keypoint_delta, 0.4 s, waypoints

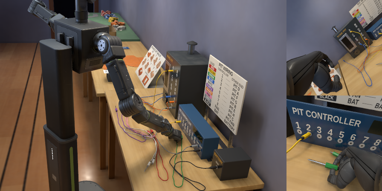R 238 995 1568, -3 86 50, 100 0 7, 3, tips 15 27 90, 15 48 92, 6 37 57, -8 35 50, -18 34 46. L -248 641 2063, 33 94 7, -92 34 -21, 13, tips 14 -22 90, 14 -58 92, 5 -37 62, -8 -34 55, -18 -33 50. Base. Camera 994, 2 42 91, 100 -5 0

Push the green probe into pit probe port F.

R501485496501495508492497506t501509496i502492496m500500498r500501498l500500499 L500500500496502499504498501t500500500i500500500m500500500r500500500l500500500 B500500500
